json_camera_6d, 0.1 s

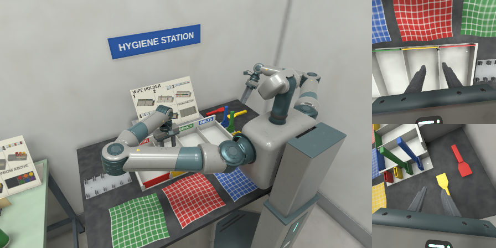R 428 -171 1611, -38 87 31, -1 -34 94, 46. L -96 155 1185, 4 80 60, -85 34 -40, 52. Base. Camera 982, -4 -80 -60
{"right": {"position": [0.428, -0.171, 1.611], "rotation": [-0.926, -0.351, -0.140, -0.012, -0.344, 0.939], "gripper": 0.046}, "left": {"position": [-0.096, 0.155, 1.185], "rotation": [0.522, 0.498, -0.692, -0.852, 0.340, -0.398], "gripper": 0.052}, "base": [0.000, 0.000, 0.000]}

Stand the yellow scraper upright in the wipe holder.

{"right": {"position": [0.444, -0.170, 1.637], "rotation": [-0.853, -0.388, -0.350, -0.183, -0.404, 0.896], "gripper": 0.046}, "left": {"position": [-0.095, 0.155, 1.185], "rotation": [0.522, 0.498, -0.692, -0.852, 0.339, -0.399], "gripper": 0.052}, "base": [0.000, 0.000, 0.000]}
